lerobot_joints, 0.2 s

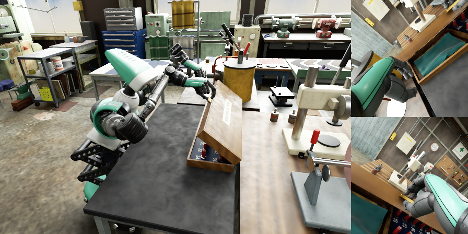R joints 142 48 -76 117 53 -90 68, 616 -136 184, 54 -6 -84, 84 -8 54, 10, tips 16 36 122, 23 63 125, 6 58 122, -10 43 56, -22 42 51. L joints 133 46 -57 113 81 -101 50, 530 121 164, 14 -2 -99, -97 22 -14, 28, tips 15 -25 124, 24 -68 126, 6 -68 125, -10 -40 66, -21 -39 59. Torso joints 39. Base. Camera 624 -1121 606, -16 87 -47, 99 16 -3
{"right_j1.pos": 141.5, "right_j2.pos": 48.1, "right_j3.pos": -76.1, "right_j4.pos": 116.5, "right_j5.pos": 53.1, "right_j6.pos": -89.8, "right_j7.pos": 68.3, "right_grip.pos": 10, "right_thumb_x.pos": 15.7, "right_thumb_y.pos": 35.6, "right_thumb_z.pos": 122.3, "right_index_x.pos": 23.2, "right_index_y.pos": 62.8, "right_index_z.pos": 124.6, "right_middle_x.pos": 5.6, "right_middle_y.pos": 58.4, "right_middle_z.pos": 122.2, "right_ring_x.pos": -9.9, "right_ring_y.pos": 42.8, "right_ring_z.pos": 55.6, "right_little_x.pos": -21.9, "right_little_y.pos": 41.7, "right_little_z.pos": 50.8, "left_j1.pos": 132.6, "left_j2.pos": 46.3, "left_j3.pos": -56.6, "left_j4.pos": 112.8, "left_j5.pos": 81.1, "left_j6.pos": -101.0, "left_j7.pos": 50.2, "left_grip.pos": 29, "left_thumb_x.pos": 14.9, "left_thumb_y.pos": -25.0, "left_thumb_z.pos": 124.2, "left_index_x.pos": 23.7, "left_index_y.pos": -68.1, "left_index_z.pos": 125.5, "left_middle_x.pos": 6.2, "left_middle_y.pos": -68.3, "left_middle_z.pos": 124.8, "left_ring_x.pos": -9.8, "left_ring_y.pos": -40.0, "left_ring_z.pos": 65.9, "left_little_x.pos": -20.9, "left_little_y.pos": -39.3, "left_little_z.pos": 59.2, "t1.pos": 39.4, "forward.pos": 0.0, "left.pos": 0.0, "turn_left.pos": 0.0}

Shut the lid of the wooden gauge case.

{"right_j1.pos": 140.8, "right_j2.pos": 47.9, "right_j3.pos": -76.5, "right_j4.pos": 115.2, "right_j5.pos": 53.1, "right_j6.pos": -88.8, "right_j7.pos": 67.8, "right_grip.pos": 15, "right_thumb_x.pos": 16.7, "right_thumb_y.pos": 39.6, "right_thumb_z.pos": 120.3, "right_index_x.pos": 23.2, "right_index_y.pos": 64.4, "right_index_z.pos": 124.6, "right_middle_x.pos": 5.6, "right_middle_y.pos": 73.5, "right_middle_z.pos": 127.5, "right_ring_x.pos": -10.1, "right_ring_y.pos": 42.5, "right_ring_z.pos": 56.1, "right_little_x.pos": -21.3, "right_little_y.pos": 41.3, "right_little_z.pos": 51.5, "left_j1.pos": 132.5, "left_j2.pos": 46.1, "left_j3.pos": -56.8, "left_j4.pos": 112.4, "left_j5.pos": 80.9, "left_j6.pos": -100.8, "left_j7.pos": 50.0, "left_grip.pos": 30, "left_thumb_x.pos": 14.6, "left_thumb_y.pos": -25.0, "left_thumb_z.pos": 124.3, "left_index_x.pos": 24.2, "left_index_y.pos": -68.0, "left_index_z.pos": 125.9, "left_middle_x.pos": 6.2, "left_middle_y.pos": -68.2, "left_middle_z.pos": 124.7, "left_ring_x.pos": -9.9, "left_ring_y.pos": -40.0, "left_ring_z.pos": 65.8, "left_little_x.pos": -21.3, "left_little_y.pos": -39.4, "left_little_z.pos": 58.7, "t1.pos": 38.9, "forward.pos": 0.0, "left.pos": -0.2, "turn_left.pos": 0.0}
